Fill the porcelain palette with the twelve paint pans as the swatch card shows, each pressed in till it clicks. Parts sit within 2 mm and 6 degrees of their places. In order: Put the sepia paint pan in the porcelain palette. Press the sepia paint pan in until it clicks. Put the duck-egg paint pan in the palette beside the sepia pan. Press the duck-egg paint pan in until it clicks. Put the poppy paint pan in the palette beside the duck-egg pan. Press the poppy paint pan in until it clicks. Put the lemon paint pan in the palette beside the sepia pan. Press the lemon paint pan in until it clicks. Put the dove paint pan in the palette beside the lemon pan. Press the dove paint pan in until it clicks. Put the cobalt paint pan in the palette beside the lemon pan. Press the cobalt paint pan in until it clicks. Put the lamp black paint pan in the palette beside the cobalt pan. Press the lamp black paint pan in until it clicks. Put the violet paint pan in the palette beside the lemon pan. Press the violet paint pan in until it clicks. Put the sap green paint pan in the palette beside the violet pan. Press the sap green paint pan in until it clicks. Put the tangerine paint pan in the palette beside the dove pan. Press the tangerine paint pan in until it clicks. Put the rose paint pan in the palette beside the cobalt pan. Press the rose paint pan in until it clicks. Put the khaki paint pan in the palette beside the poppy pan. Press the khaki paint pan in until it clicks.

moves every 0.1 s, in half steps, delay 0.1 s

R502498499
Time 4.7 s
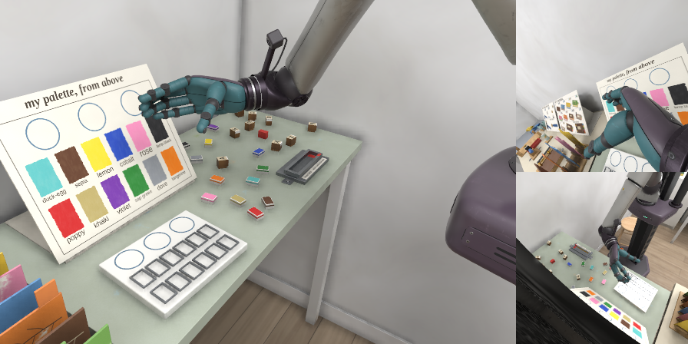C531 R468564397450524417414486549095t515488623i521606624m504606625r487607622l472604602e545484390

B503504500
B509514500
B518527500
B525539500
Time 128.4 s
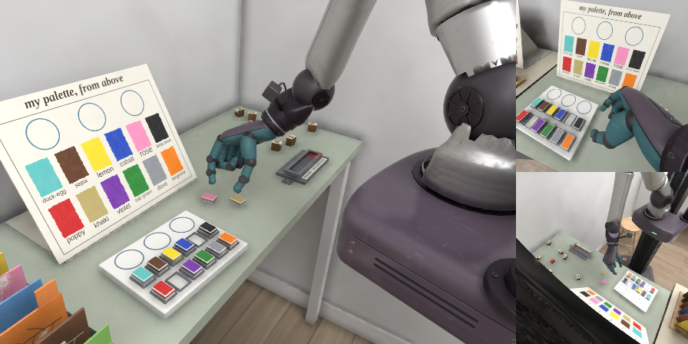C531 R488602410476585453414504550025t515518624i515575625m506543574r490540566l479539560e549474411

R479520576494488510500
R481530576492486510500
R483546567492484508500
R484558554491484507500
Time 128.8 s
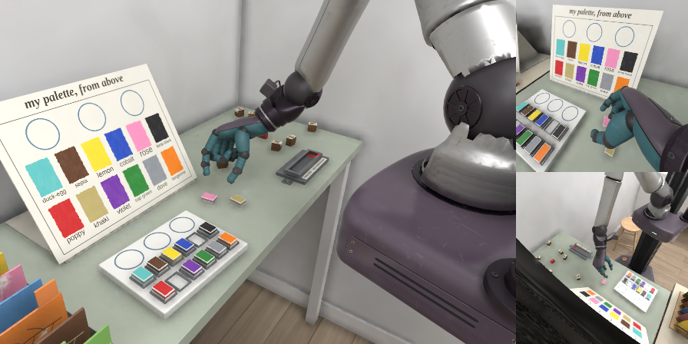C531 R485606423476582448410501543025t515518624i515575625m506543574r490540566l479539560e548484419

R484562533495486504500
R487556514
R492538502501496502500
R496520499
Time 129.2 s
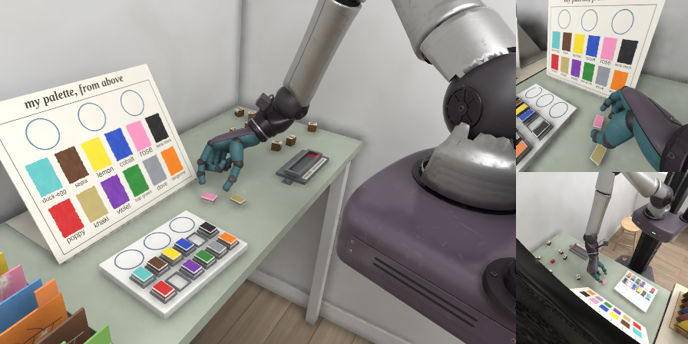C531 R482615427478580444407501537025t515518624i515575625m506543574r490540566l479539560e544493425

hold
R500500500
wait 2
R496512499t500503500i500498500
R491524498500498500500t501508499i501493499m500500498r500500498l500501498
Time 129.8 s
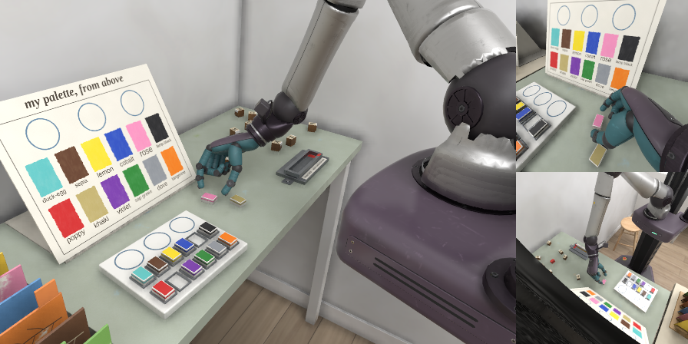C531 R482617427478580444407500537025t515518624i515575625m506543574r490540566l479539560e543496426

R491528496t500502500i500499500m499500500r500500501l500501500
R495524497t500507499i500494499m500500499r500500499l500500499
R499514498t499502501i499498501m500500501r500500501l500500501
R499508498t500502501m500500501
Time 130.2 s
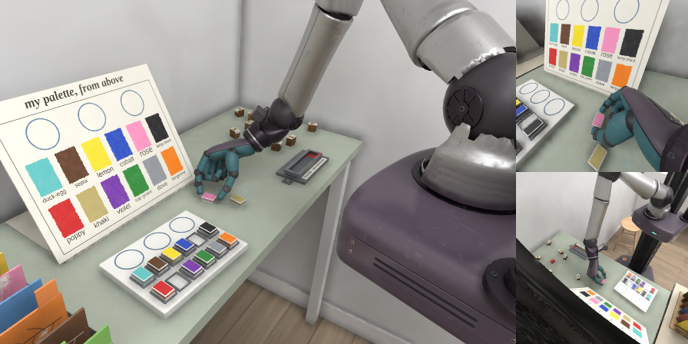C531 R480621427478580444407500536016t515525624i516570625m506543573r490540565l479539559e542500428

Rt500498501i500498501
R501498498t500502500i500497500
R501484498t501510498i501490498m500500499r500500499l500500499
R501466496500502500500t501517496i502484496m500500497r500500497l500500497e512474491
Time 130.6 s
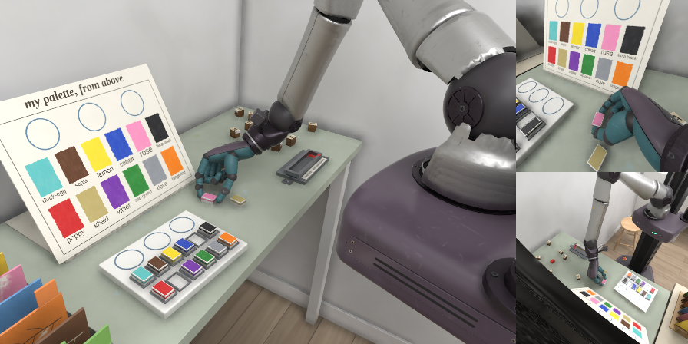C531 R480622426478580444407500536015t515525625i515568626m506543574r490540566l479539560e542500428

R501440489500506500500t501518495i502483495l501500497
R500420477501512502500t501518495i502482494m500500497r500500497
R500416454501516502500m500500497r500500497l501501498
R499426434501518502500m500500497l500500498
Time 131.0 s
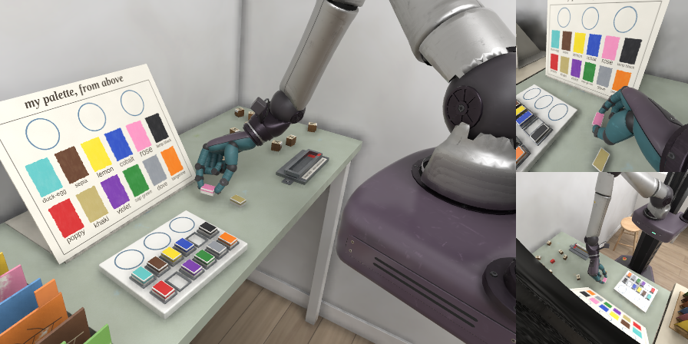C531 R480612424475580445409499540012t515527624i515566625m506543570r490540562l479540557e546489423

R497446420500516500500i503483495m500500497r500500497l500500498
R498466418500514500500m500500497r500500497l500500498
R499480419499510498500
R499490421498508501500m500500497r500501498l500501498
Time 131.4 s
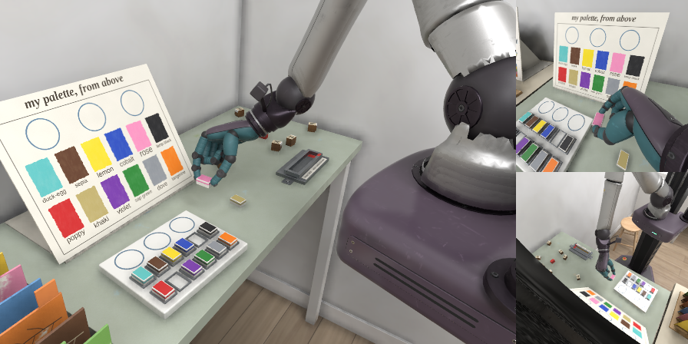C531 R479603412470580448413499549012t515527624i515566625m506543566r491540559l479540554e548481417

R498498424498506501500
R499506428498508501500
R498512432498508501500t502518495m500501499r499501499l500501499
R499520436500508500500
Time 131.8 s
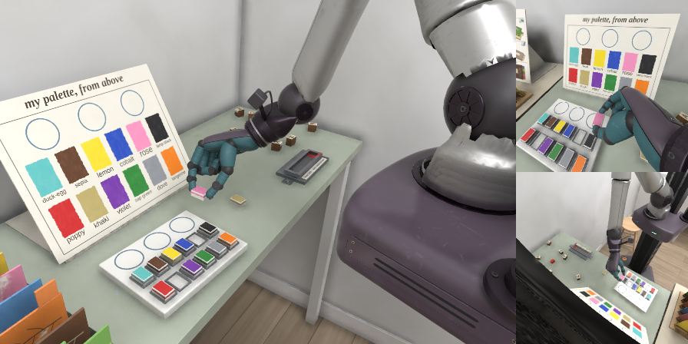C531 R479603399468580449415500553012t515527624i515566625m506543564r491541557l479541552e544480414

R500532446500508500500
R502544456502508499500m500501499r500501499l500500499
R502550468
R503548481502504499500
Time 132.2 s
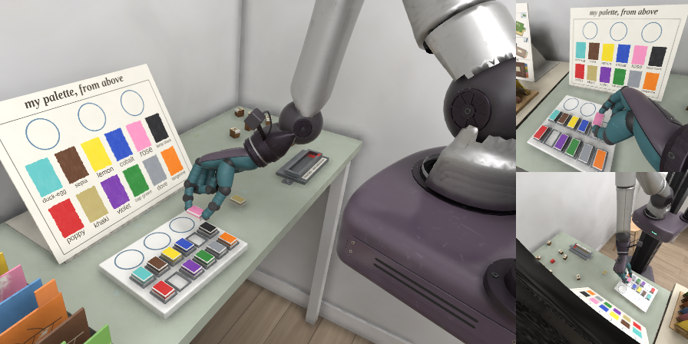C531 R478609390465580450418500557013t515527624i515566625m506545563r490542556l478542551e535485415

R502534491
R501518498500502500500
hold
hold
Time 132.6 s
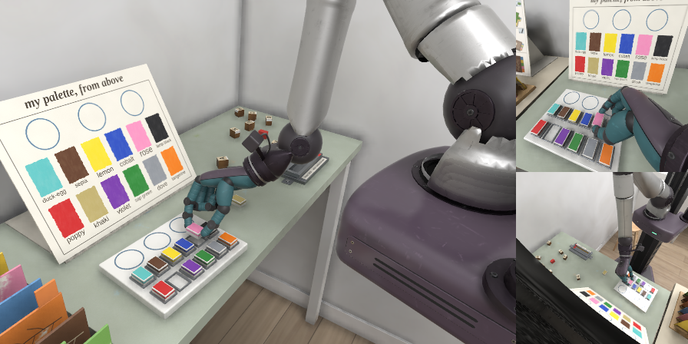C531 R478614389465580451419500558013t515527624i515566625m506545563r490542556l478542551e531490416

hold
R504508499500502500500
R504516499500504500500
R504518499
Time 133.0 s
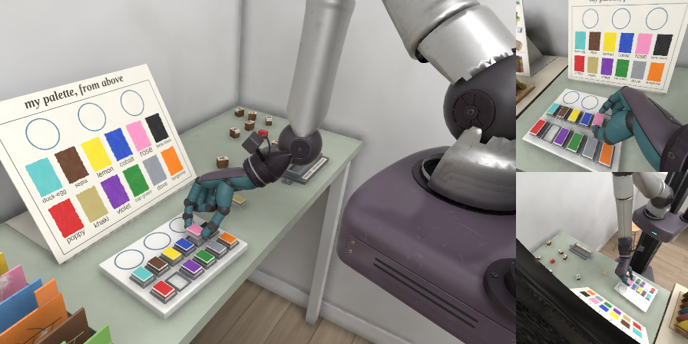C531 R478615389465580451419500559013t515527624i515566625m506545563r490542556l478542551e531490417

R504514499t502514497i502487497r500501500
R504508499t500505499i500496499r500501500
Rt500499500i500501500r500499500
Rt500497500i500503500r500499500
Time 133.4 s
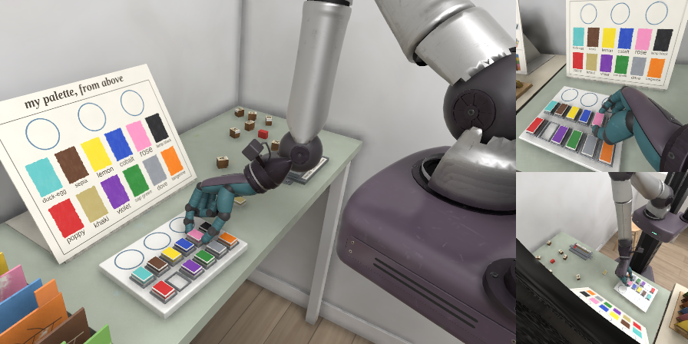C531 R479618389464580452420500560014t515527624i515567626m506545563r490543556l478542551e530493418

Rt500496500i500503500
hold
Rm500499503r500499502l500499501
Rt500498500m500499504
R502496499
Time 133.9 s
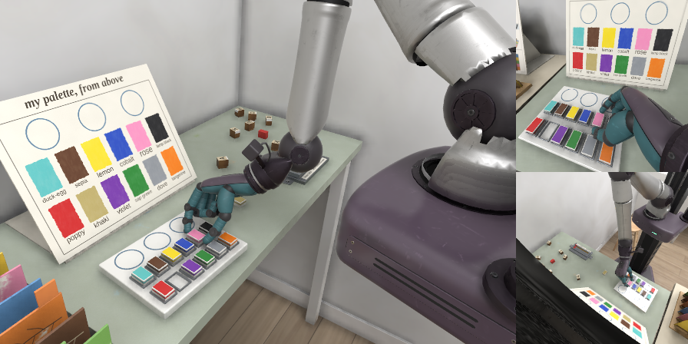C531 R479618389464580452420500560019t515523624i515571626m506545563r490542556l478541551e530493418

R502480499497500497500t500498500r500500502l501500501
R504462499494500493500t500498500l501500501
R519464486490500486500m500500502r500500502l501499503
R532480475486500481500t501500500m500500504r500499503l500499504
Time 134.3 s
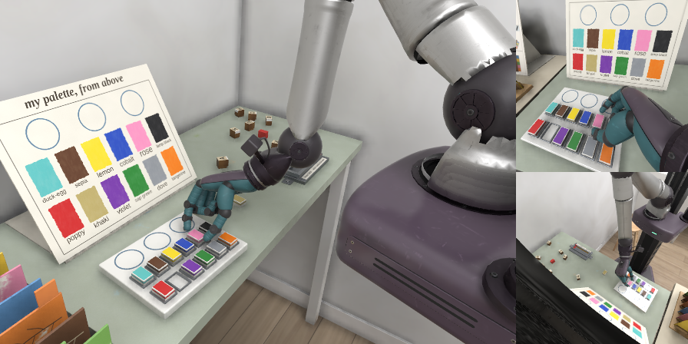C531 R479615389465580451420502560020t515522624i515571626m506544566r490541559l478541552e531490417

R531506477489500484500t500501500m500500505r500498503l500499503
R519524486493500491500m500500505r500498503
R509532495m500499503r500500502l500500502
R506534498m500500502r500500502
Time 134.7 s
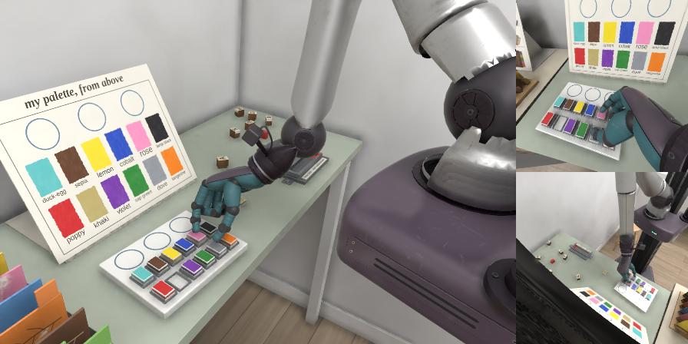C531 R483614385472579446420512559019t515522624i516569625m506544572r490539563l478539556e533487416

R511542493i498503500
R512548491i497505501m500500501r500500502l501500502
R513548488i496507502r500501501
R513540488i495508503r500501501
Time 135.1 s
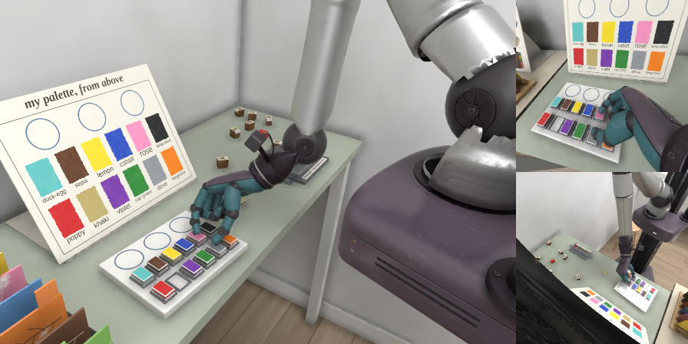C531 R483616386469579447420508560017t516522624i519566623m506543574r490539565l479539558e533490418

R498500501500500500500t499498500i496511503
Rt498497500i495512503
Ri494513502
R498504501t499499500i493514502
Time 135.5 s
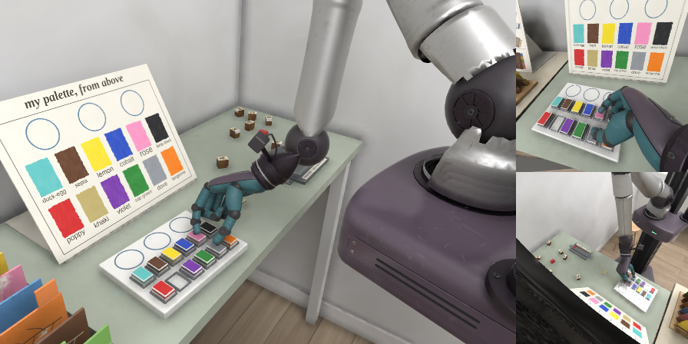C531 R483615386468578447420507559018t516521624i518567624m506543574r490540566l479539559e534490418

Ri493516502
R501504502t500502500
R501498502i494516501
R501486504t500498500i494520500
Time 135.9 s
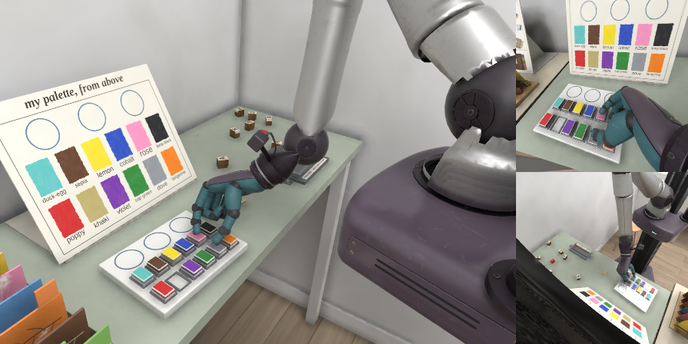C531 R482615386468578447420507559019t515521624i515568625m506543574r490540566l479539559e534489418

R500470508i495520499
R504456514i496513498
R514450529502500499500i501495499
R523452548504500501500i502488500
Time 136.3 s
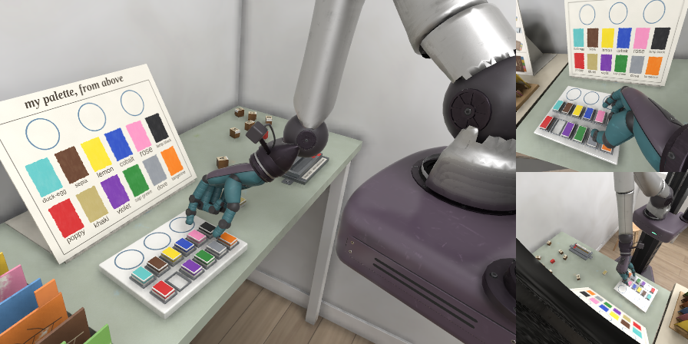C531 R482610388468579447420508560032t515519624i512588625m506543574r490540566l479539559e539483415

R532464570506502500500i502488500
R537476581506502500500i502494500e561476504
R539488589506502500500
R542496592506500500500
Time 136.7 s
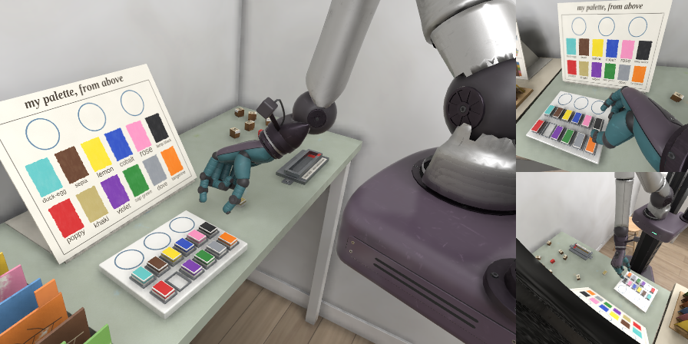C531 R487604399468580450421506560026t515518624i515576625m506543574r490540566l479539559e550478415

R548508599509500502500
R551520604509500502500
R546540593509502502500
R536558577
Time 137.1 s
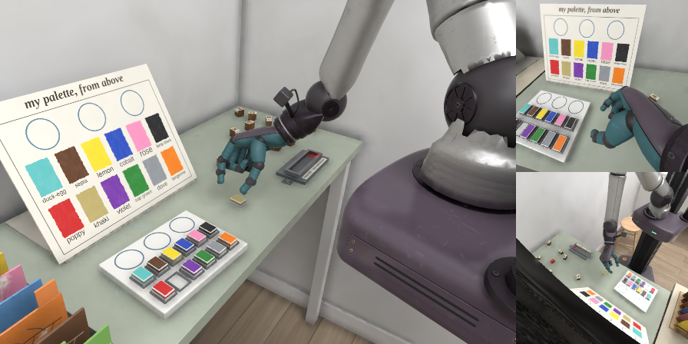C531 R495606416467582453421503561026t515518624i515576625m506543574r490540566l479539559e558481420

R520564549
R505558526502500499500
R498538509
hold
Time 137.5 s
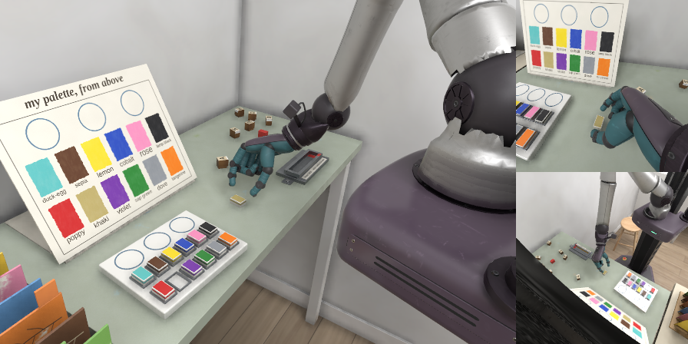C531 R498616425467583455421502561026t515518624i515576625m506543574r490540566l479539559e558490427

R500506500
hold
hold
hold
R495510497502500501500t500502500i500498500
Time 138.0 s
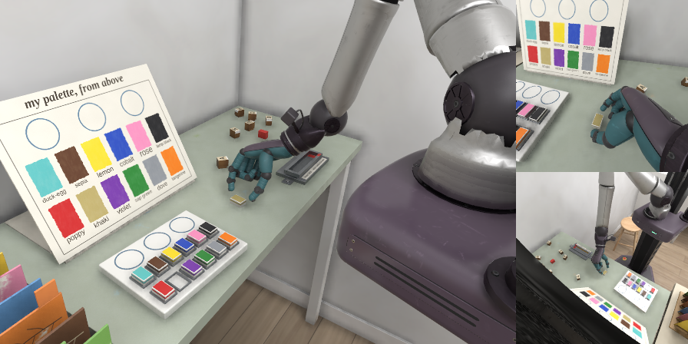C531 R498618425467583455421501561026t515518624i515576625m506543574r490540566l479539559e557491427

R491518498t501507499i501493499m500500498r500500499l500500499
R491524498t500501500i500498500m500501500r499500500l500500501
R496522499t501507499i501493499m500500499r500500499l500500499
R499514498t500502501i500498501m500500502r500500501l500500501
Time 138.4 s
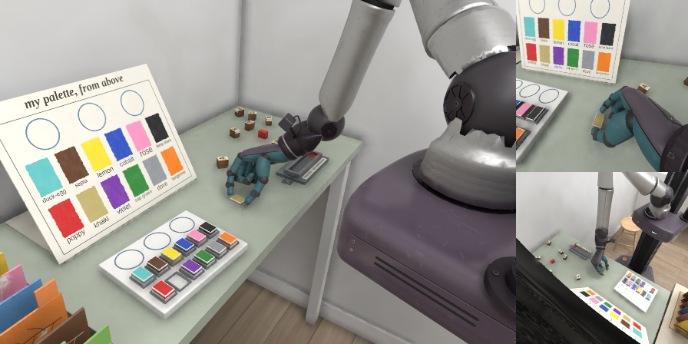C531 R496621425467583456421500561020t515522624i515571625m506544573r490540565l479539559e556494429

R501508498i500497501m500500501
Rt499502501i499498501
R500498500t500501500
R500484500t500509498i500491498m500500499r500500499l500500499
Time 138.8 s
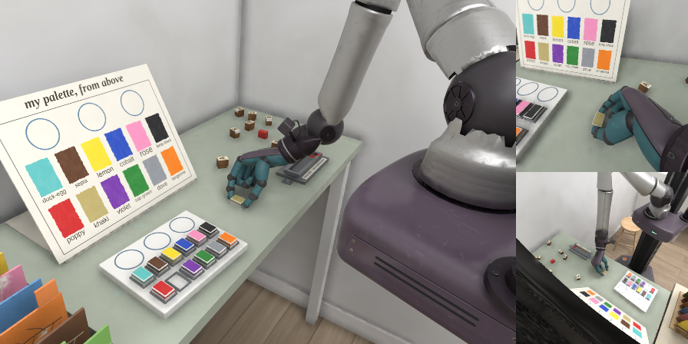C531 R496622425467583456421500561016t515525625i515569626m506543574r490540566l479539560e556495430

R499466496t501515496i502485496m500500497r500500497l500500497
R496440485t501518495i503482495l501500497
R492418471500502500500i503483495m500500497r500500497
R481410445501504502500t501518495i502483494m500500497r500500497l501501498
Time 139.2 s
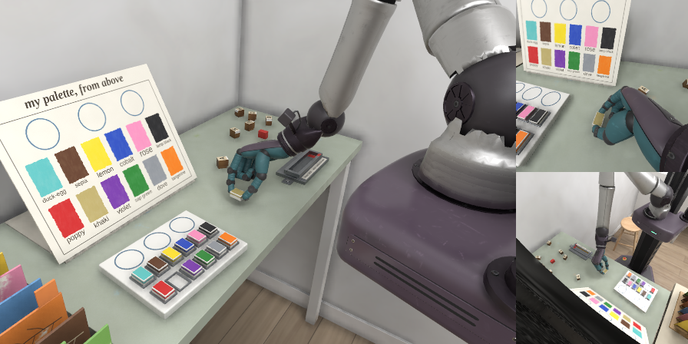C531 R496614424466584456421500561013t515527624i516566626m507544571r490540563l479539557e557487425

R472416421m500500497r500500497l500500498
R467438401i502483495m500500497r500500497l500500498
R465456396m500500497r500500497l500500498
R465472394500498500500
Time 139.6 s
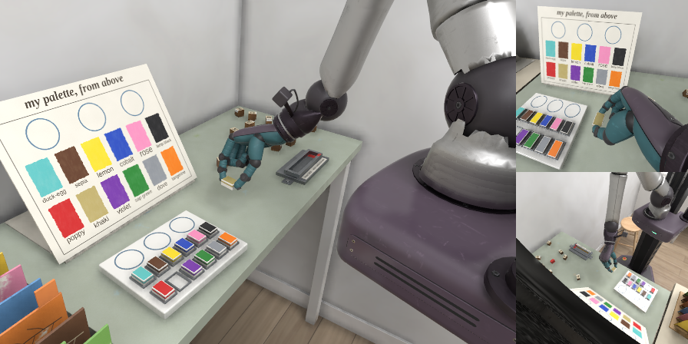C531 R490602409465583457422500563013t515527624i515566625m507544567r491540560l479540554e553476414

R463482394m500500497r500501498l500501498
R463490394498496501500
R465498394498494501500
R465504394498494501500m500501498r499501499l500501498
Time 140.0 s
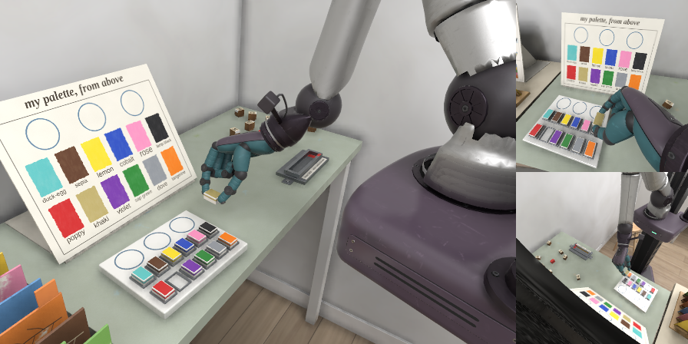C531 R484600391466583456421500561012t515527624i515566625m507544564r491541558l479541552e543473408

R465508394498494501500
R465516394
R468528397500496500500r500501499
R471546410
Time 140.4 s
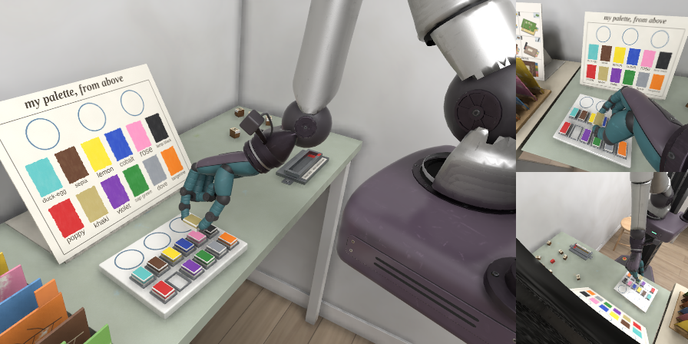C531 R477602373467583454419500559013t515527624i515566625m507545563r490542557l478542551e529477402

R476562428502500499500
R485564452
R495554474e436562495
R501534489e465540499
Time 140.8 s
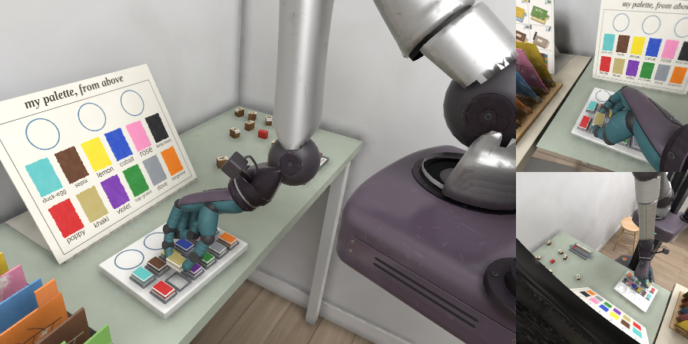C531 R474613363468583455419500559013t515527624i515566625m507545563r490542556l478542551e513488399

R503516497
hold
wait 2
R504502499500502500500
R503504497
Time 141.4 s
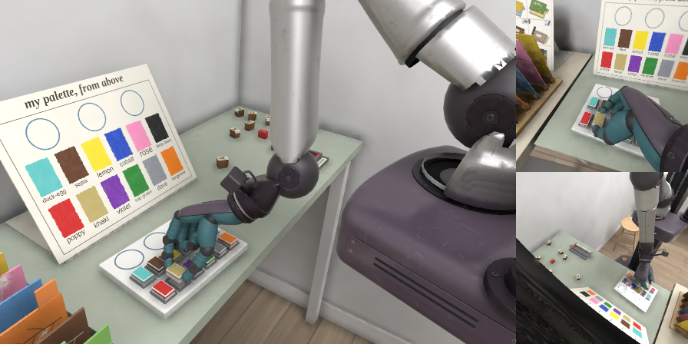C531 R474615363467583455419500559013t515527624i515566625m507545563r490542556l478542551e511491399

R505508496
R504512499
R504514501
R502512501t501513497i502487497r500501500
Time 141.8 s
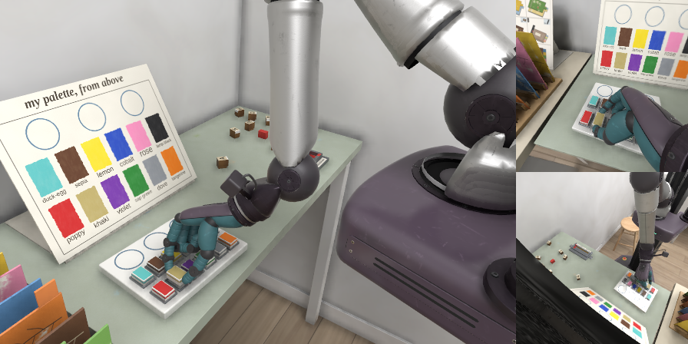C531 R474617362467583455420500559013t515527624i515566625m507545563r490542556l478542551e510493400

R502506499t501505499i501496499
Rt500499500i500501500r500499500
Rt500497500i500503500r500499500
Rt500496500i500503500
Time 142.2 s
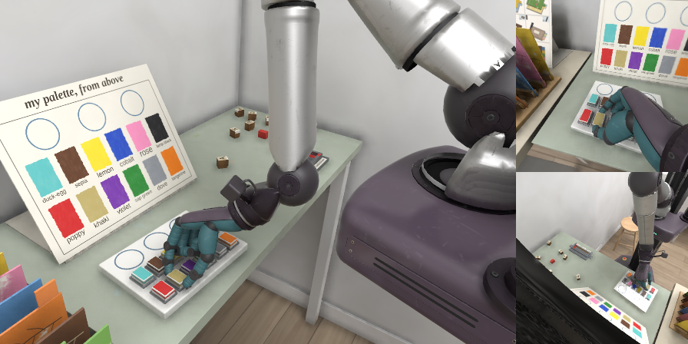C531 R474618362467583455420500560015t515526624i515568626m507545563r490542556l478542551e509494400

hold
Ri500502500m500499502r500500502l500499501
Rm500499506r500500504l500499503
R502496501m500499508r500499503l500498506
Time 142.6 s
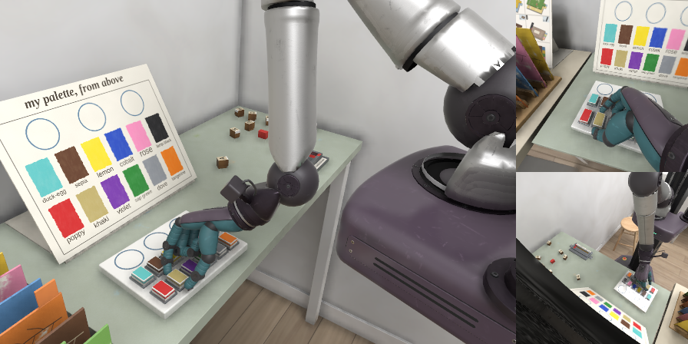C531 R474618362467583455420500560019t515523624i515571626m507544563r490542557l478541551e509494400

R502478501497500497500r500497504l501499505
R504462499493500491500m500500504r500498503l501499504
R520462488490500486500r500499503
R535480476487500483500m499500502r500500502l500500502
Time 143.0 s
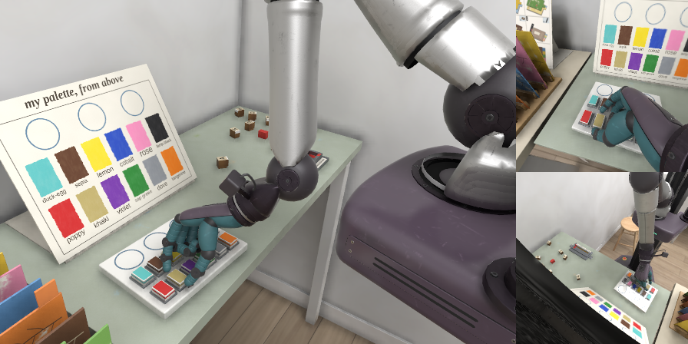C531 R474614362469583454420504560020t515522624i515572626m507543571r490539562l479539557e514488399

R533502478490500486500m499500502r500500502l500500502
R520520488493500491500
R509526495r500501502
R506528498
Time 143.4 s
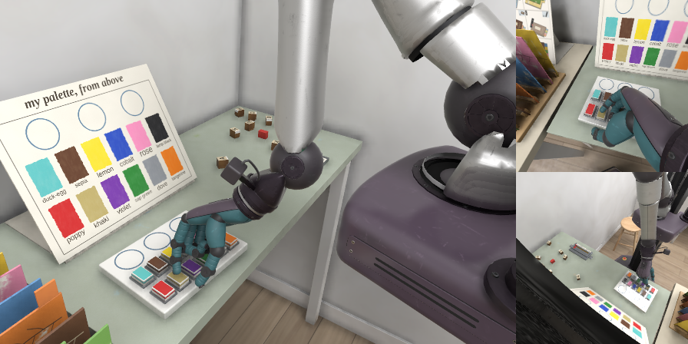C531 R479614359475583449420512559019t515522624i515571625m506543573r490539564l479539559e514487399

R509536495
R511540495
R512540492i497504501m500500501
R512532491i497506502
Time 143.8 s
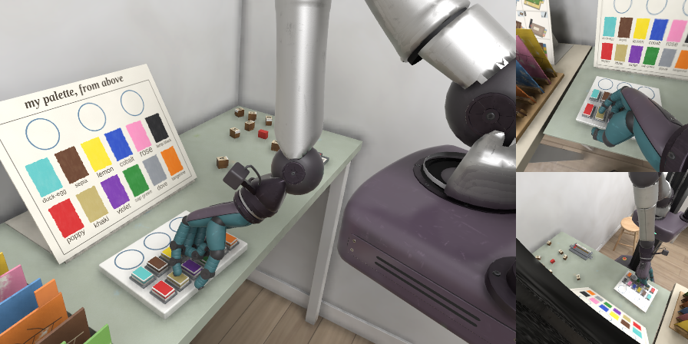C531 R478615360473582450420510560017t515522624i518567624m506543574r490540566l479539559e513490401

R509504489i496508503
R508478490i495509503
R504474491i495508503
Ri495505501
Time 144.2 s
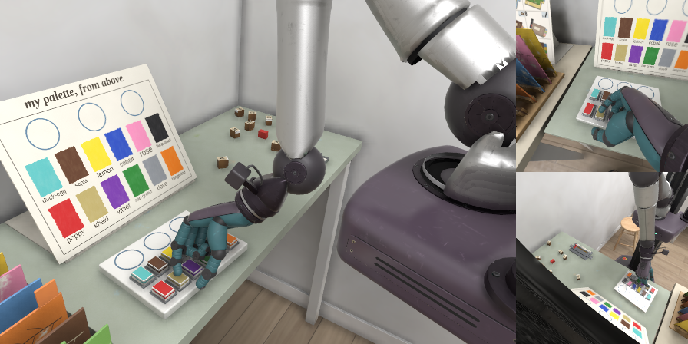C531 R479614359475583450420512559020t515522624i515573626m506543574r490540566l479539559e515486399

R501488498i499498500
Ri501496499
hold
Ri501497499
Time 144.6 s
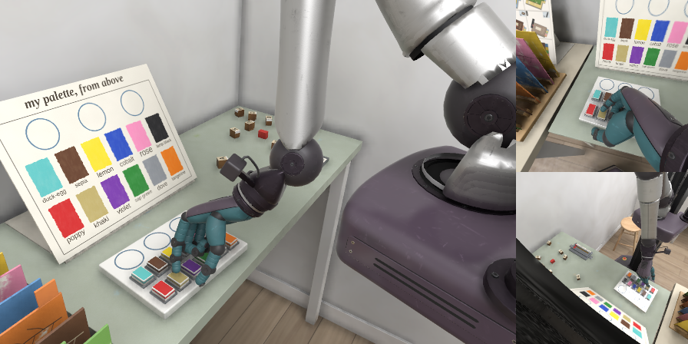C531 R479612359476583449420513559020t515522624i515573626m506543574r490540566l479539559e516485398

R502490499
R503474495
R502458483502500499500t500488500i500512500
R502446462t500476500i500524500
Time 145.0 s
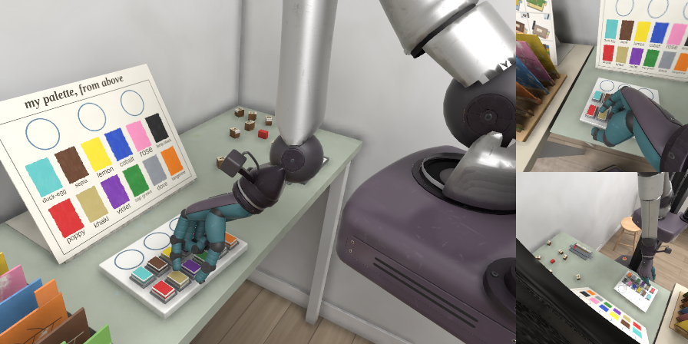C531 R479609358476583449420513559023t515520624i515574626m506543574r490540566l479539559e518481396

R501442444501500498500t500468498i500532498
R501444429501500496500t500476498
R502446423
R503448420501498498500
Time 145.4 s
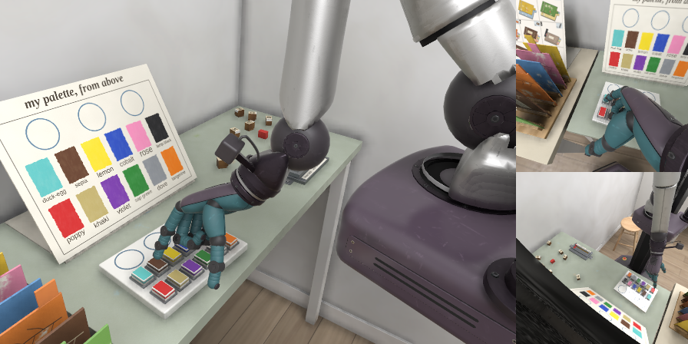C531 R479600348478584450421514559070t515489623i515605624m506543574r490540566l479539559e522470382

R506450422
R508452423
R511454426
R513452428
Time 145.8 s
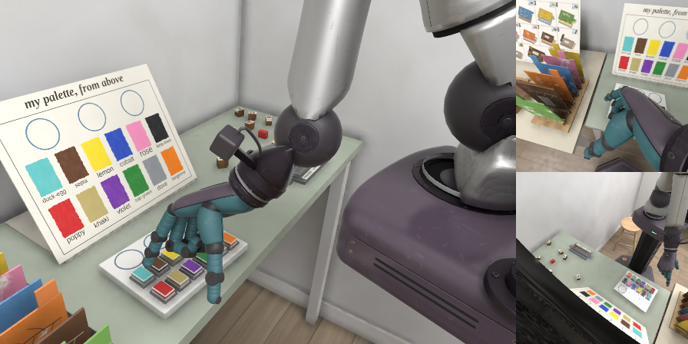C531 R480591334478584450420514559071t515488623i515605624m506543574r490540566l479539559e528462368

R517454435499500502500
R521458442497500505500
R521466455
R516474469499502502500
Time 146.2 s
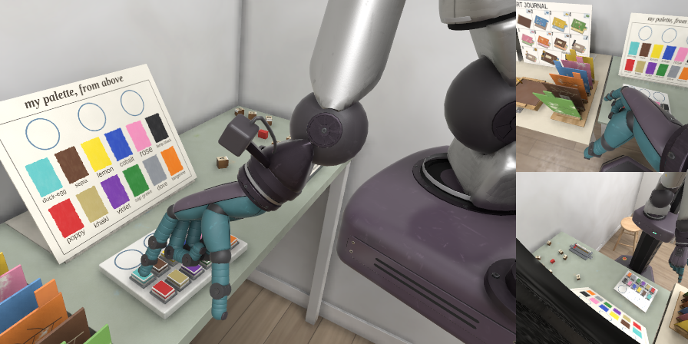C531 R482585325477583450420514559071t515488623i515605624m506543574r490540566l479539559e535458361

R509484481499502502500
hold
hold
R502498501
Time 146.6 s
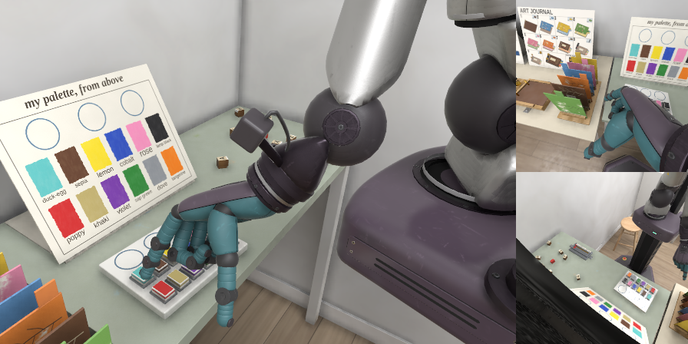C531 R483582322475583449421513560071t515488623i515605624m506543574r490540566l479539559e539456358

hold
hold
hold
hold
hold
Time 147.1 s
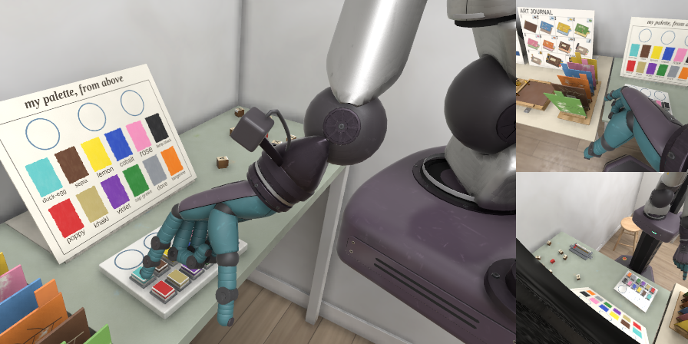C531 R483582322475583449421513560071t515488623i515605624m506543574r490540566l479539559e539456358

hold
hold
hold
hold
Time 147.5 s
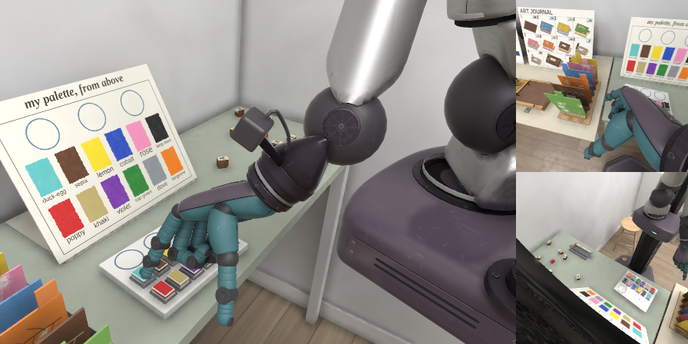C531 R483582322475583449421513560071t515488623i515605624m506543574r490540566l479539559e539456358

hold
